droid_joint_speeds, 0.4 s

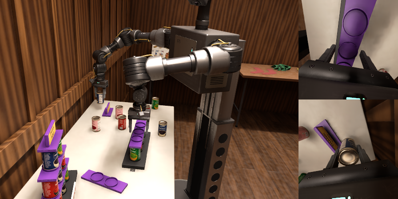R joints 85 64 -120 79 -55 4 -125, 455 -575 106, 0 0 -100, 79 -61 0, 51. L joints 84 -6 -117 107 -67 -13 86, 351 -2 119, 0 1 -100, 90 -43 0, 76. Torso joints 807. Base. Camera 725 1064 750, -34 -86 -37, -94 35 6

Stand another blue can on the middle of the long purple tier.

[0.32, 0.02, 0.03, 0.83, -0.32, -0.28, 0.70, 0.62, 0.18, 0.41, 0.03, 0.05, 0.05, 0.15, -0.37, 0.31, -0.001, 0.000, 0.000, 0.000]
